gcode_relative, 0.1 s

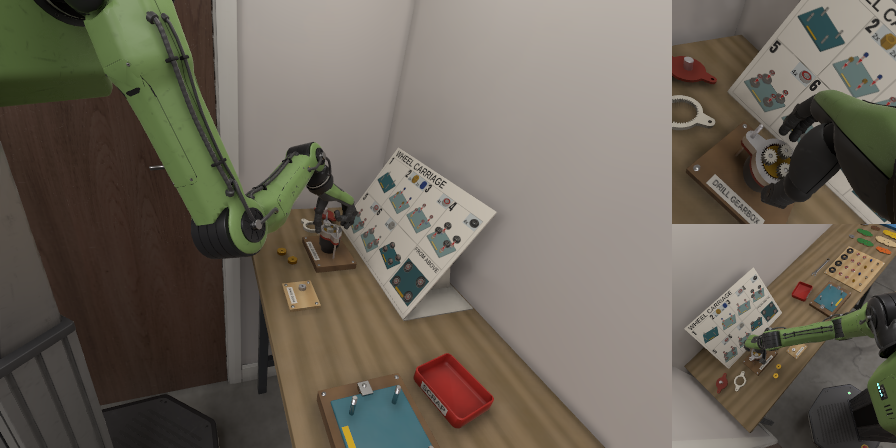R 470 -338 94, 0 0 -100, 82 -58 0, 66, tips 15 6 124, 24 88 125, 6 88 125, -10 40 66. Base. Camera -287 -607 533, 83 28 -47, 38 -92 12

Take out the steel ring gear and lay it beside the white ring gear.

G91 G1 X0.0 Y0.1 Z-1.8 A0.0 B0.0 C0.0 S66.4
